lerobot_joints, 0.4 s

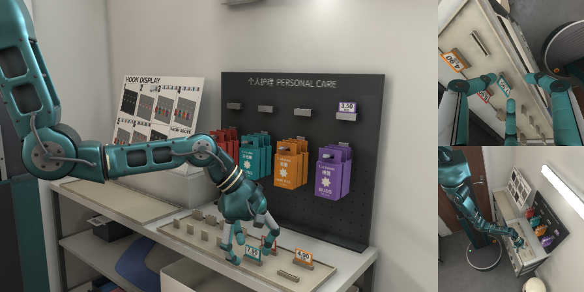R joints -52 7 88 -15 -50 -145, 353 346 46, 1 20 -98, -90 -43 -10, 58, tips 0 -38 153, 32 19 153, -32 19 153. Torso joints 840. Base. Camera 755 -255 427, -61 76 -21, 78 62 0
{"j1.pos": -52.4, "j2.pos": 6.9, "j3.pos": 87.7, "j4.pos": -15.1, "j5.pos": -50.1, "j6.pos": -145.1, "grip.pos": 39, "thumb_x.pos": 0.0, "thumb_y.pos": -37.5, "thumb_z.pos": 152.6, "index_x.pos": 32.0, "index_y.pos": 18.5, "index_z.pos": 152.8, "middle_x.pos": -32.4, "middle_y.pos": 18.7, "middle_z.pos": 152.6, "t1.pos": 839.5, "forward.pos": 0.0, "left.pos": 0.0, "turn_left.pos": 0.0}

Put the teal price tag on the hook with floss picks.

{"j1.pos": -52.8, "j2.pos": 7.2, "j3.pos": 85.5, "j4.pos": -16.0, "j5.pos": -48.3, "j6.pos": -144.0, "grip.pos": 39, "thumb_x.pos": 0.0, "thumb_y.pos": -37.6, "thumb_z.pos": 152.5, "index_x.pos": 32.2, "index_y.pos": 18.5, "index_z.pos": 152.8, "middle_x.pos": -32.6, "middle_y.pos": 18.7, "middle_z.pos": 152.5, "t1.pos": 839.5, "forward.pos": 0.0, "left.pos": 0.0, "turn_left.pos": 0.0}
